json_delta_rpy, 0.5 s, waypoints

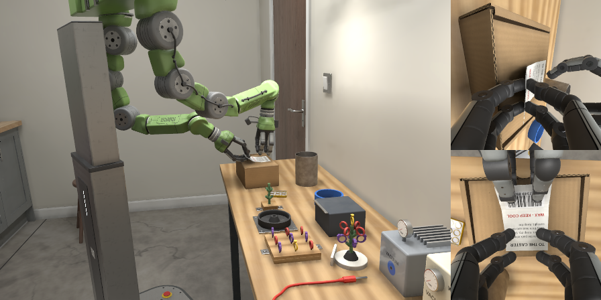R 543 -126 929, -11 6 -99, 43 90 1, 28, tips 19 -22 147, 18 22 146, -18 22 146, -18 -22 146. L 474 -94 915, 71 -34 -61, 56 -26 79, 0, tips 19 6 145, 18 -6 146, -18 -7 146, -18 4 146. Base. Camera -411 -1288 1315, 53 81 -24, 83 -56 -5

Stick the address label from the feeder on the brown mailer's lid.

{"right": {"position": {"x": -7.4, "y": 4.4, "z": -26.9}, "rotation": {"roll": -0.6, "pitch": 0.0, "yaw": 0.5}, "grip": 0.23, "thumb": {"thumb_x": 0.0, "thumb_y": 0.2, "thumb_z": -0.1}, "index": {"index_x": 0.0, "index_y": -0.8, "index_z": 0.1}, "middle": {"middle_x": 0.0, "middle_y": -0.7, "middle_z": 0.1}, "ring": {"ring_x": 0.0, "ring_y": -0.3, "ring_z": -0.1}}, "left": {"position": {"x": 0.3, "y": 0.8, "z": -2.6}, "rotation": {"roll": 0.0, "pitch": 0.0, "yaw": -0.5}, "thumb": {"thumb_x": -0.1, "thumb_y": -8.9, "thumb_z": -4.6}, "index": {"index_x": 0.0, "index_y": 12.1, "index_z": -6.0}, "middle": {"middle_x": 0.0, "middle_y": 14.6, "middle_z": -6.6}, "ring": {"ring_x": 0.0, "ring_y": -15.6, "ring_z": -8.1}}, "base": {"forward": -0.1, "left": -0.3, "turn_left": 0.0}}
